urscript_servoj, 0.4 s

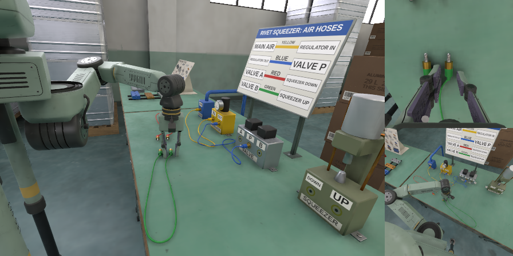R joints -72 105 80 137 72 86 51, 546 8 20, 0 0 -100, 90 -44 0, 30. Torso joints 581. Base. Camera 246 -564 382, 52 76 -38, 83 -55 4
servoj([-1.2627, 1.8300, 1.3886, 2.3838, 1.2599, 1.5090, 0.8945])
rq_move(191)
set_torso([0.581])
set_base([0.000, 0.000, 0.0000])

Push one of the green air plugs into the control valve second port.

servoj([-1.2658, 1.8295, 1.3877, 2.3860, 1.2596, 1.5094, 0.8953])
rq_move(255)
